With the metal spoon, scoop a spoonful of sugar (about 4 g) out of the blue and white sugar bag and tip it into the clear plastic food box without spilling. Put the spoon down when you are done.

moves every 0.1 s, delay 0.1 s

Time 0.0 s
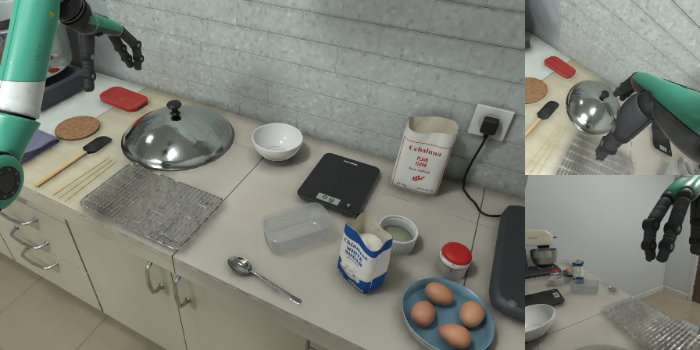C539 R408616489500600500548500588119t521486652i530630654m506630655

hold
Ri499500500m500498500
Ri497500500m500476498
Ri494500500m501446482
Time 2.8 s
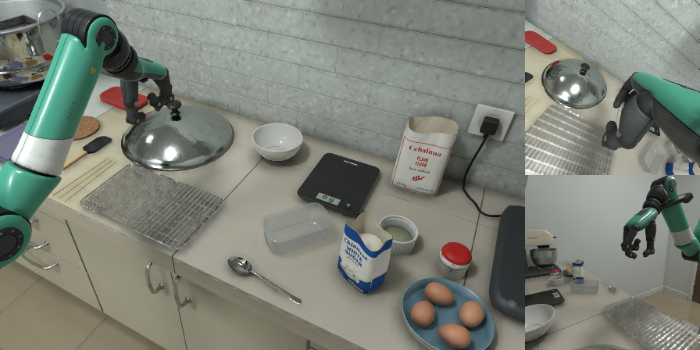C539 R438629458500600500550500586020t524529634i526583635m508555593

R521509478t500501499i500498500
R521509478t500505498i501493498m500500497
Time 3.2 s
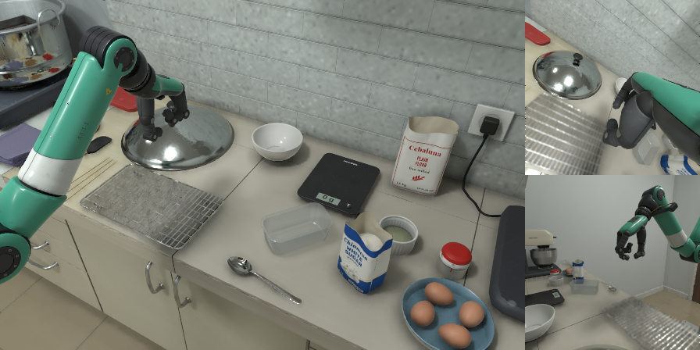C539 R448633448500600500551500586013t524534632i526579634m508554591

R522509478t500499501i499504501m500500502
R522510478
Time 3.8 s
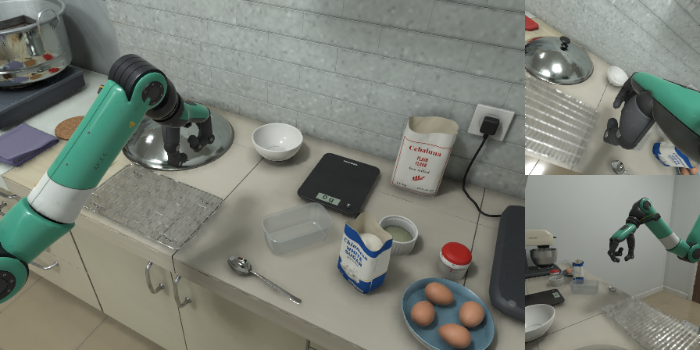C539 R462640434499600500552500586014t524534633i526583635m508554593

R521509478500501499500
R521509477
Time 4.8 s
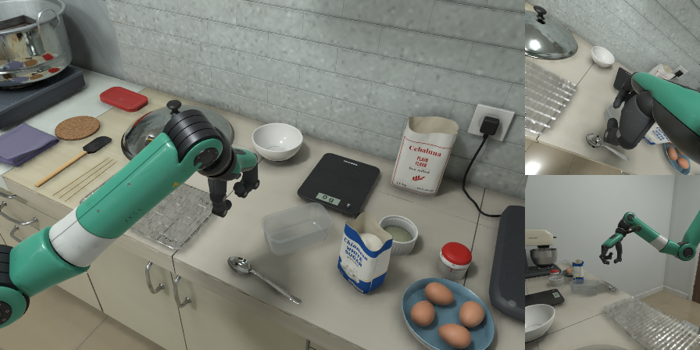C539 R487651409499600501553500585014t524534633i526583635m508554593

R520513479
R519514480
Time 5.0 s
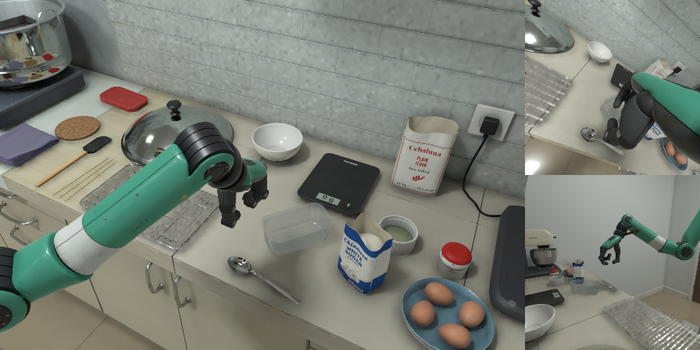C539 R491653404500600500554500584014t524534633i526583635m508554593

R518517481
R517519482
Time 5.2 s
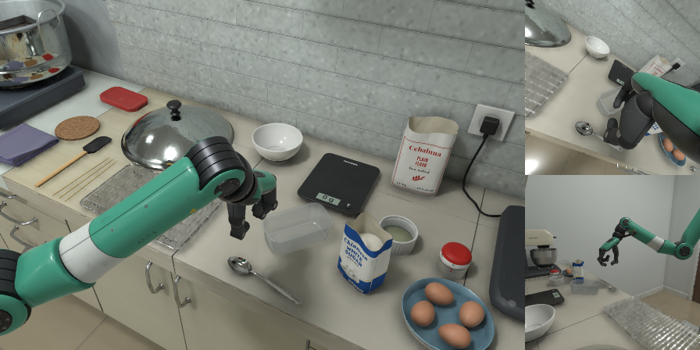C539 R496657400500600500554500584014t524534633i526583635m508554593

R516520482500501500500
R515521484
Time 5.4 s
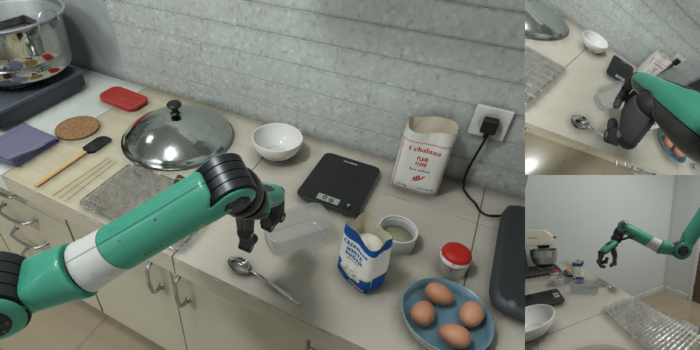C539 R500661396500600500554500584015t524534633i526583635m508554593

R515522485
R514522485
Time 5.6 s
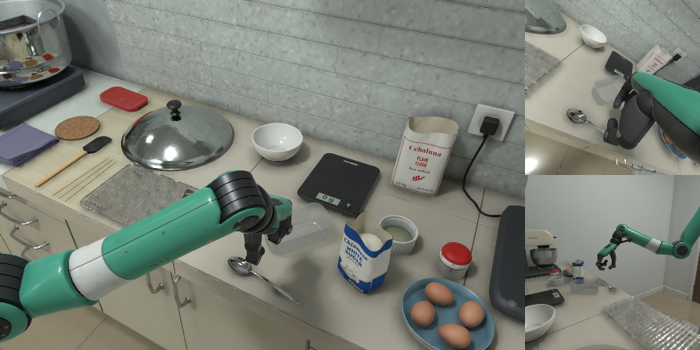C539 R503666392499600500554500584015t524534633i526583635m508554593

R513520486
R511518488
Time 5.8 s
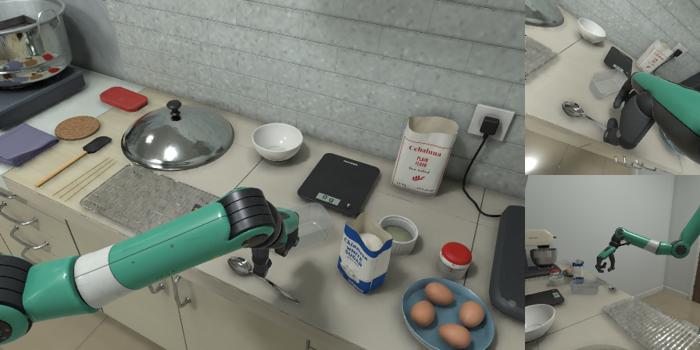C539 R506671389499600500554500584015t524534633i526583635m508554593

R509514491500501499500
R507511493
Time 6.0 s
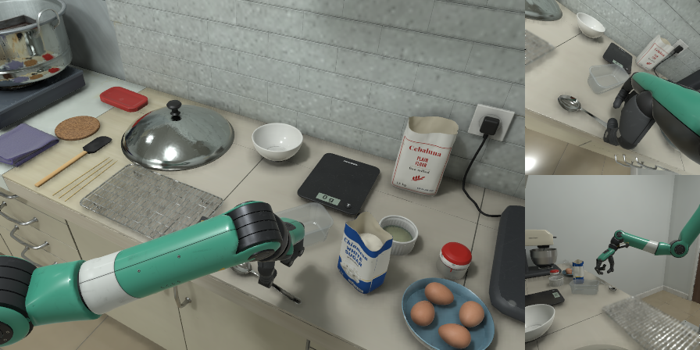C539 R509675387499600500555500584015t524534633i526583635m508554593

R505509494
R504506495
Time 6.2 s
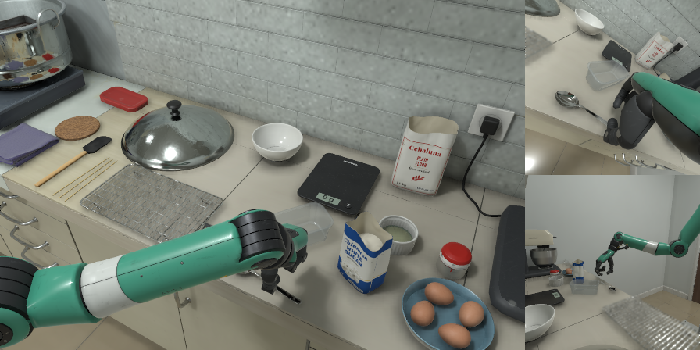C539 R510677385500600500555500583015t524534633i526583635m508554593

hold
hold
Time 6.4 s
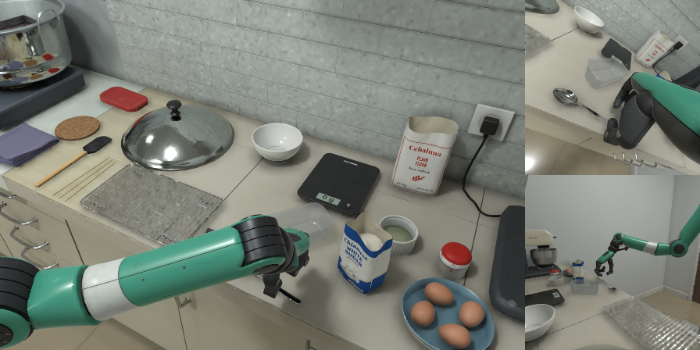C539 R511678384500600500555500583015t524534633i526583635m508554593

R500501500t500499500i500501500
R501505500
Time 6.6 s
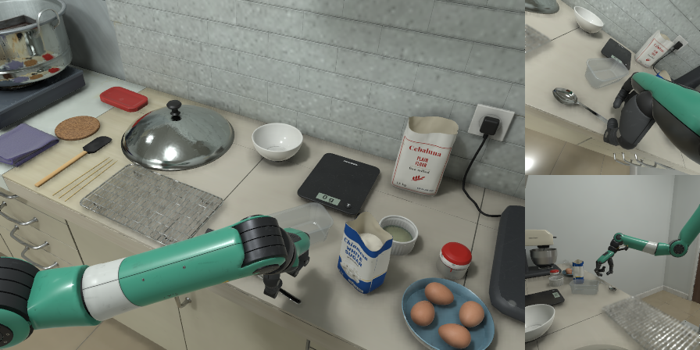C539 R511678384500600500555500583015t524534633i526583635m508554593

R502509500t500498500i500502500
R504515500
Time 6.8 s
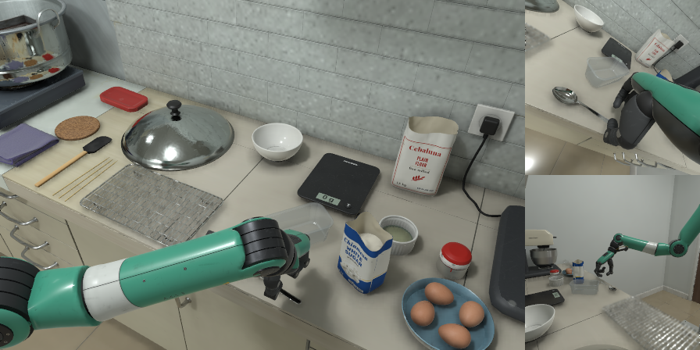C539 R511680384500600500555500583016t524533633i526583635m508554593

R506519500500501500500
R505519500
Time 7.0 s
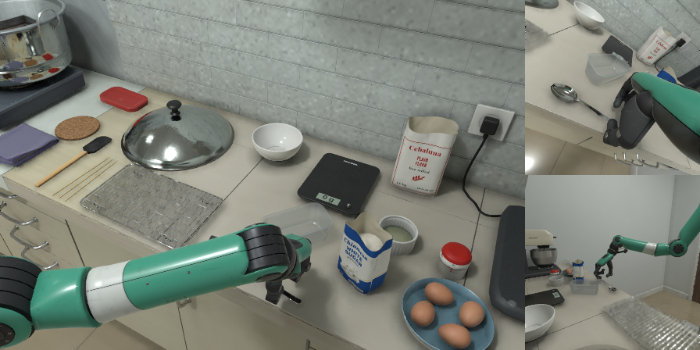C539 R512684384500600500555500583017t524532633i526585635m508554593

R503517500
R501513500
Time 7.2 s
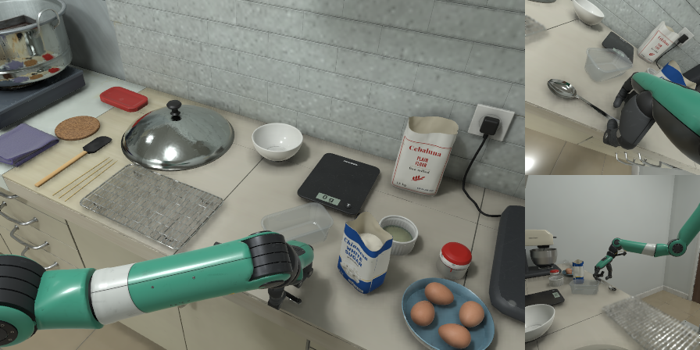C539 R514688384500600500556500583017t524532633i526585635m508554593

R500509500
R500507500
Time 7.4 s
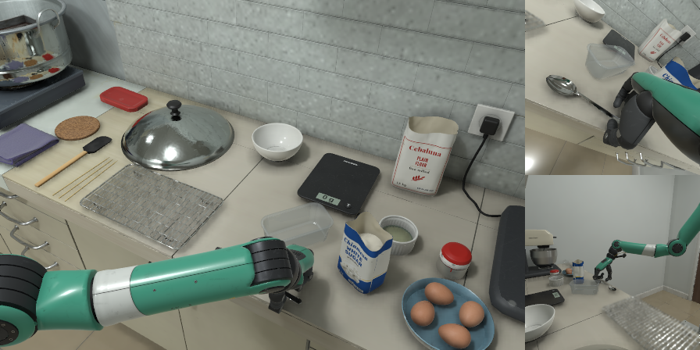C539 R514690384500600500556500583017t524532633i526585635m508554593

R500507500
R500505500
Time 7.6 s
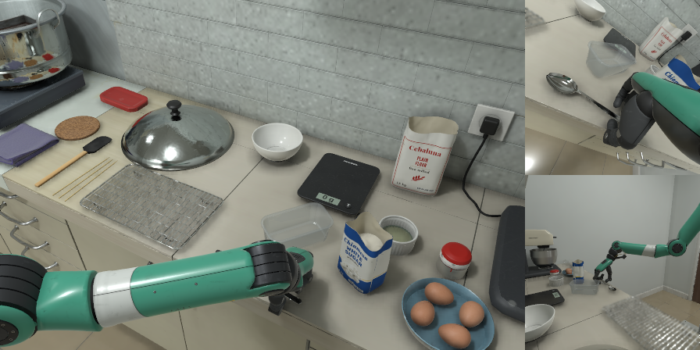C539 R514692384500600500556500583017t524532633i526585635m508554593

R500503500
hold
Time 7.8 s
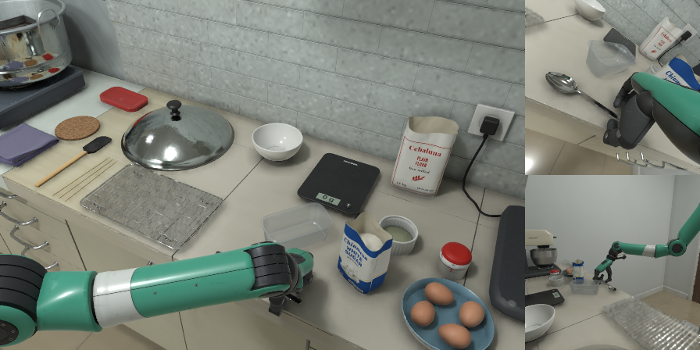C539 R514693384500600500556500583017t524532633i526584634m508554593

R499503499
hold
Ri499501502
hold
R499502499i499502502
R499501499t500503500i500499501
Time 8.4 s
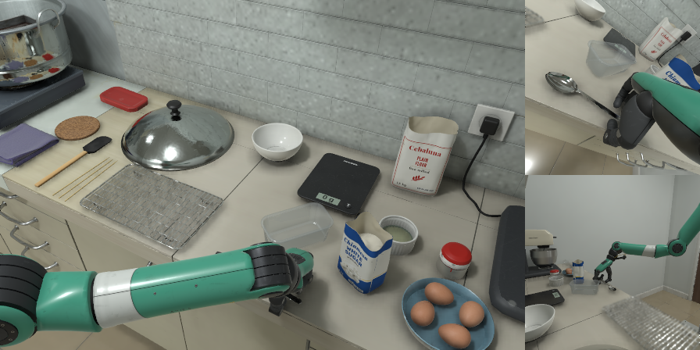C539 R514693385500600501556499583017t524532633i526584635m508554593

Rt500505500i500496501
hold
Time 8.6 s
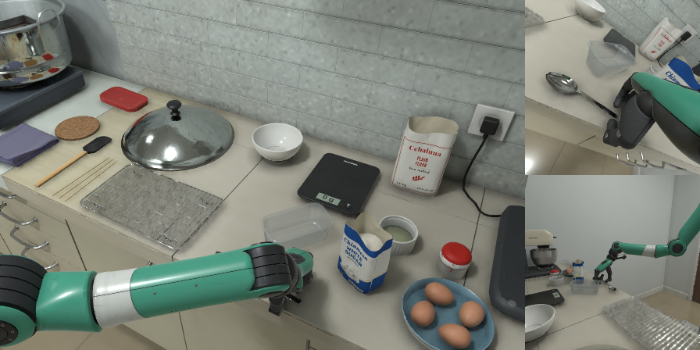C539 R514693384500600500556500583016t524533633i525584635m508554593

Ri501495500
Rt500502500i501495500
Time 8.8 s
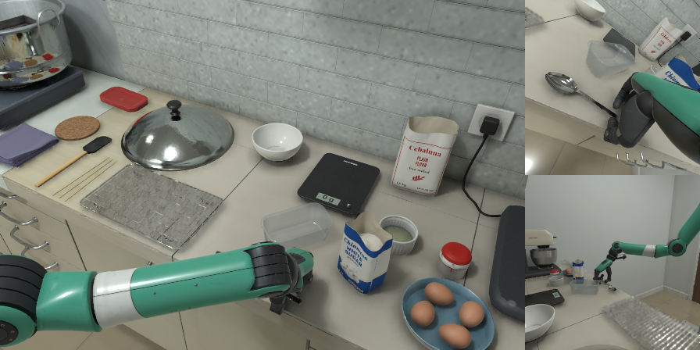C539 R514693384500600500556500583011t524536633i526581635m508554593

Ri501495500
Rt500502500i500495500
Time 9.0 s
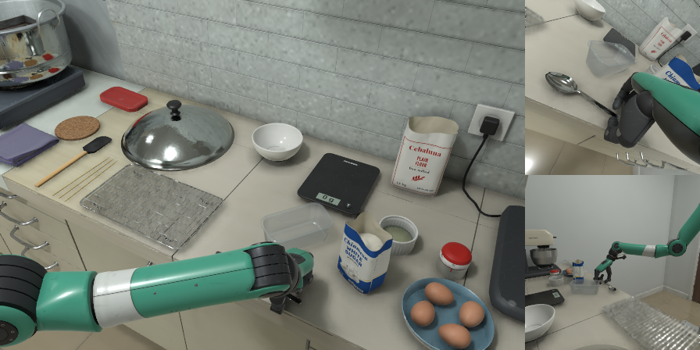C539 R514693384500600500556500583008t524537633i527577635m508554593

Rt500502500i500496501
Rt500503500i500496501
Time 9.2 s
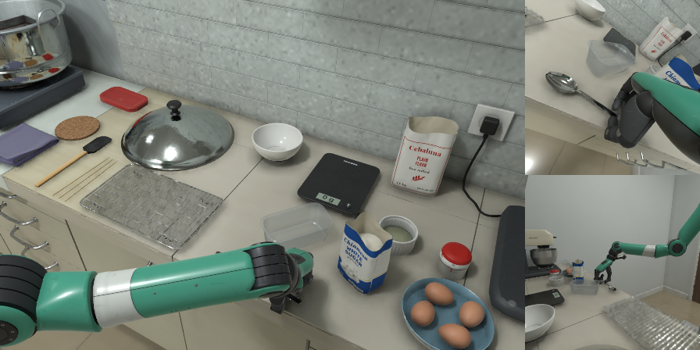C539 R514693384500600500556500583006t524538633i527575635m508554593

Rt500504500i500496501
Rt500504500i501495500
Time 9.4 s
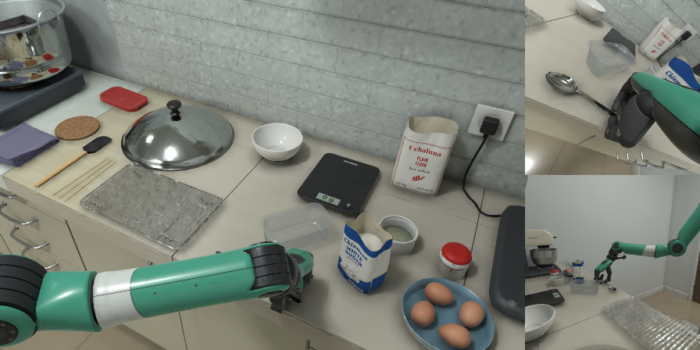C539 R514693384500600500556500583003t524540633i527572635m508554593

Rt500504500i501495500
Rt500504500i501495500
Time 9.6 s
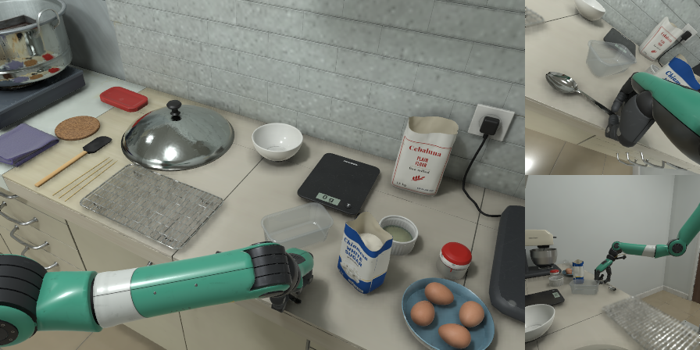C539 R514693384500600500556500583000t524542633i527569635m508554593

Rt500501499i500499500
R500501500t500503498i500498498m500500498
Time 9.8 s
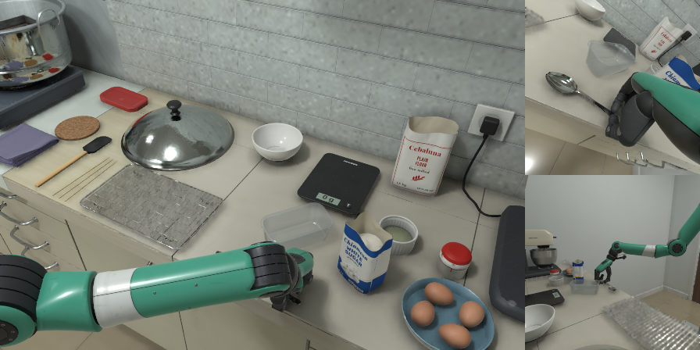C539 R514693384500600500556500583000t524543634i528568636m508554593

R500500500t500504498i500496498m500500496
R500497500
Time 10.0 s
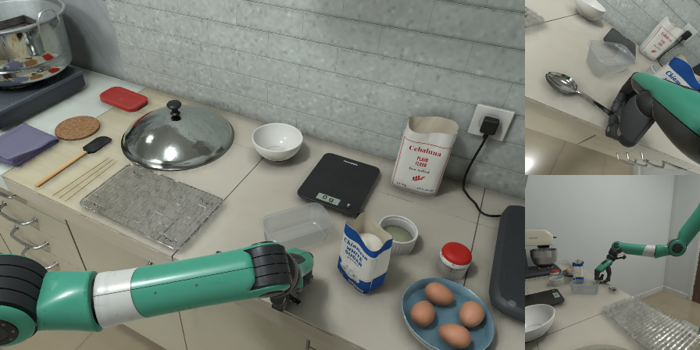C539 R514693384500600500556500583000t524543633i528568635m508554592

R500494500m500500497
R500491500
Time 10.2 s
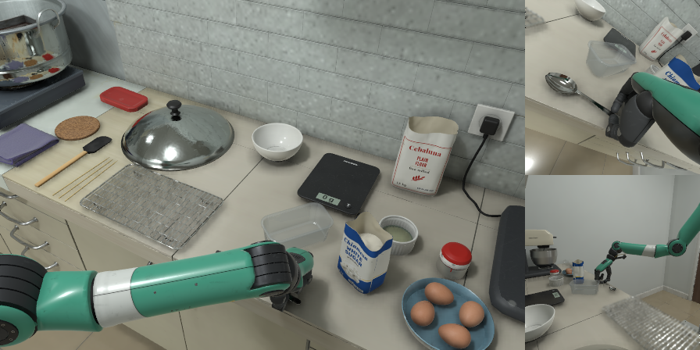C539 R514692384500600500556500583000t524543634i528567635m508554590

R500487500
R500485500
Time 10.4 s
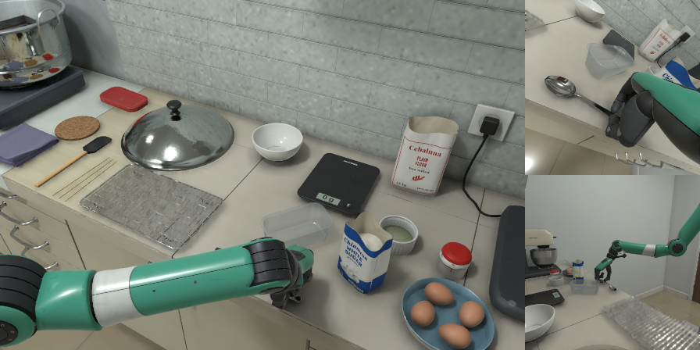C539 R514690384500600500556500583000t524543634i528567635m508555589

R500483500
R500483500
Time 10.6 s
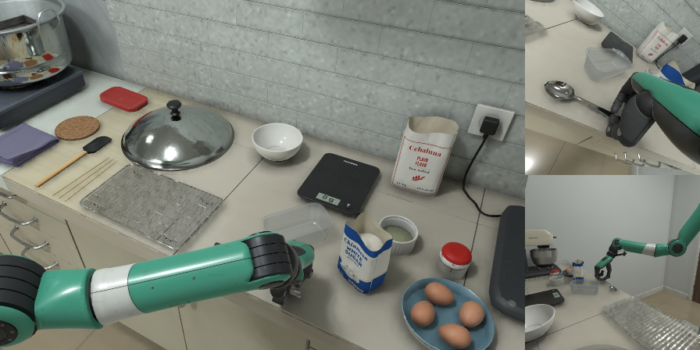C539 R514686384500600500556500583000t523543634i528567635m508555588

R500486500
R500491500
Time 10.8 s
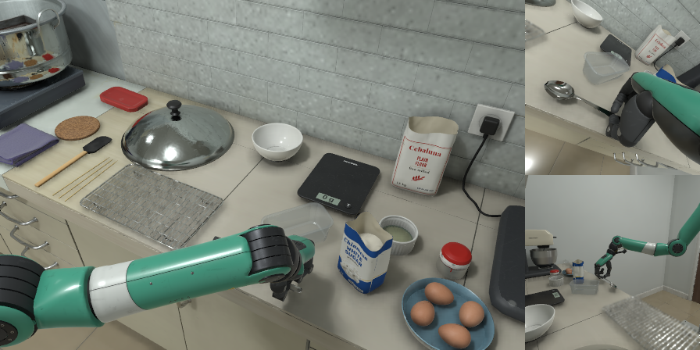C539 R514683384500600500556500583000t523543634i528567635m508555588

hold
hold
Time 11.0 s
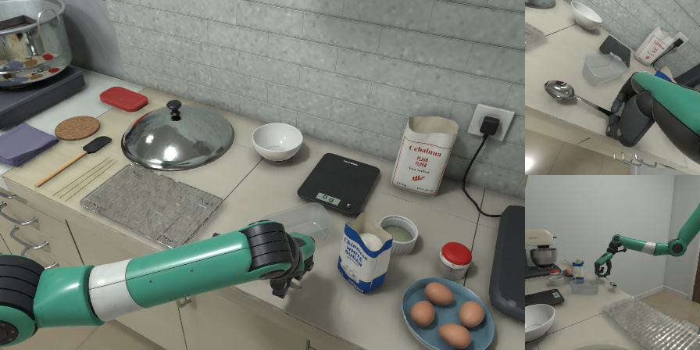C539 R514681384500600500556500583000t523543634i528567635m508555588

R500499500
hold
hold
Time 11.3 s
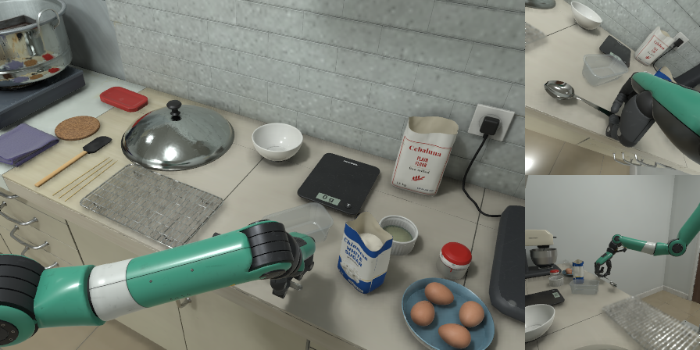C539 R514681384500600500556500583000t523543634i528567635m508555588

hold
R503496500499500499500t501505498i500498500m500500499
R506491499499501498500
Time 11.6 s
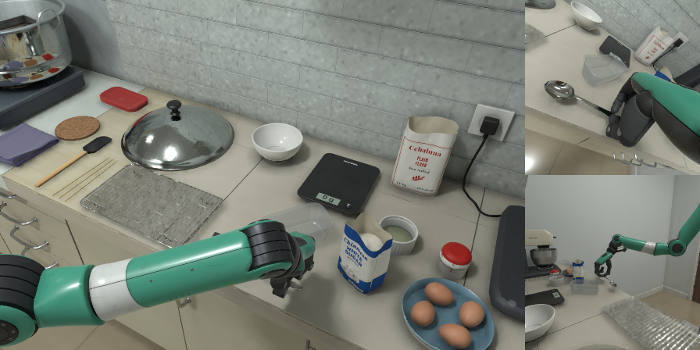C539 R514681384500600500556500583000t523543634i528567635m508555588

R511484499498501497500
R516477498496500495500
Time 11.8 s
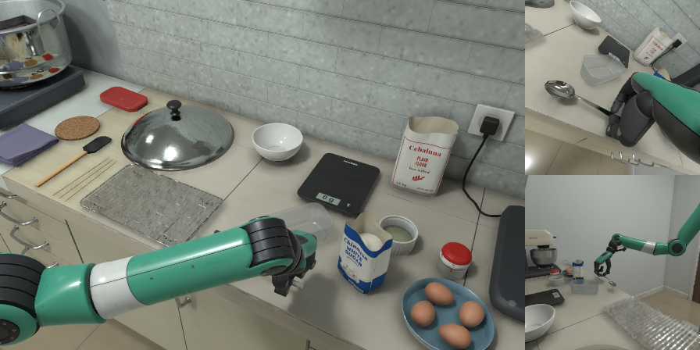C539 R515679384502600499556500583000t524544634i527567636m509555588

R520470498494501494500
R523465498493501493500
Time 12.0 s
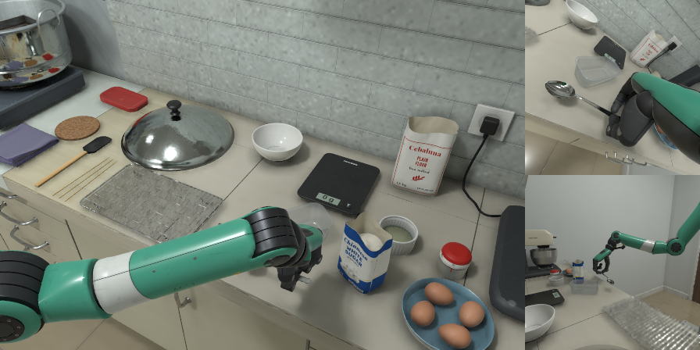C539 R519674384506600496557500583000t524544634i527567636m509555588

R526461499493501491500
R526460499493501491500
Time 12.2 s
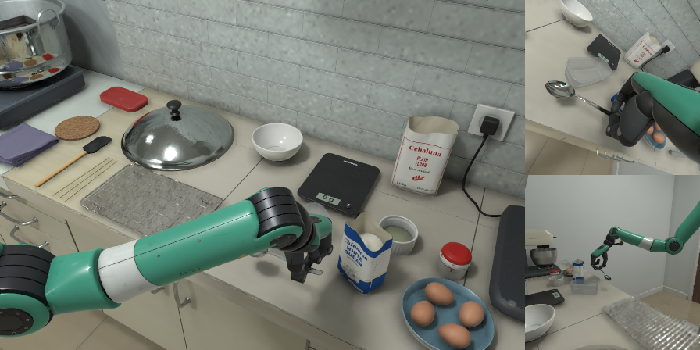C539 R524666383511599491557501582000t524544634i527567636m509555588

R526459499492501491500
R526460499492501491500
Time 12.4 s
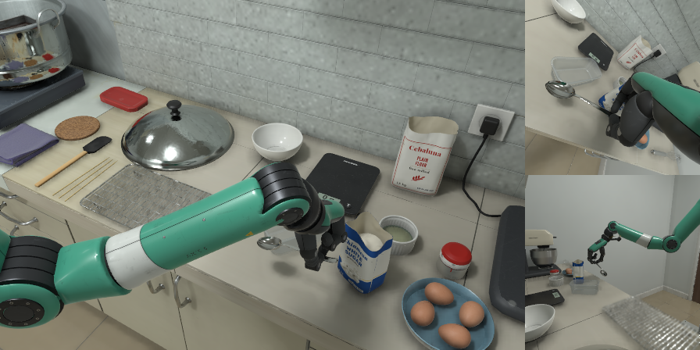C539 R530657383518597486558501581000t524544634i527567636m509555588

R525461499492501491500
R524461500492501491500
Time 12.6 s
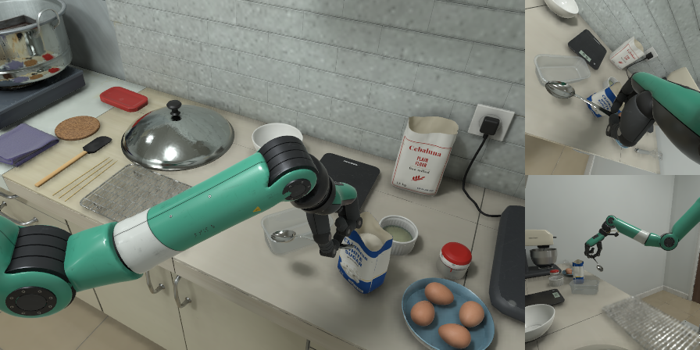C539 R537648382524595479559502581000t524544634i527567636m509555588

R523462502492501490500
R523465502492502489500
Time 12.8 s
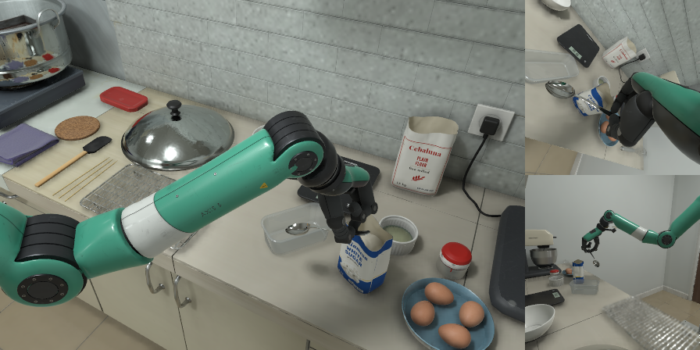C539 R541642382529592475559503580000t524544634i527567636m509555588

R523470503490502488500
R521474505489501487500
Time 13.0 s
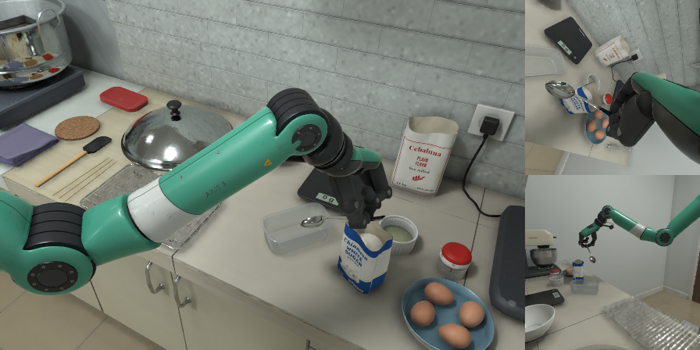C539 R548631382538587468561503579000t524544634i527567636m509555588

R520478506488501485500
R519484508488502484500
